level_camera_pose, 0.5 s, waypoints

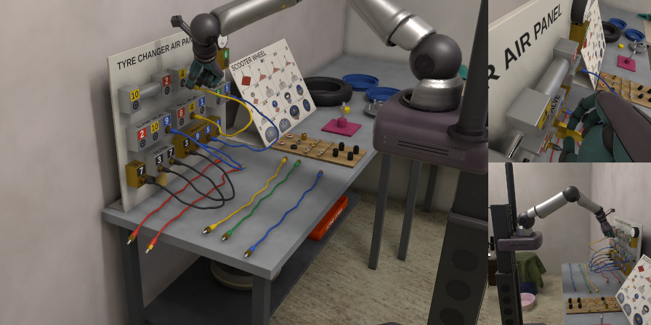R -140 514 1488, -44 89 7, 49 17 85, 1, tips 17 34 107, 20 56 109, 7 45 62, -10 43 56, -22 41 51. Base. Camera 1616, 0 45 89, 100 -1 0
R465628622456589507549517585001t500500500i500500500m500500500r500500500l500500500 B500500500

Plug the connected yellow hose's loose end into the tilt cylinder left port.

R464629623458590511558518580001t502516491i502484490m500499501
